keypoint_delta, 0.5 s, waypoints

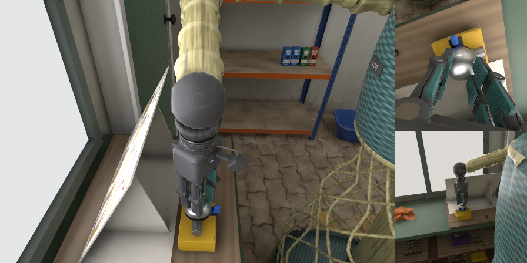R 0 444 355, -1 100 1, -61 0 -79, 31. Camera 580, 0 61 79, 100 0 0

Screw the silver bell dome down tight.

R500506501516500454486500546
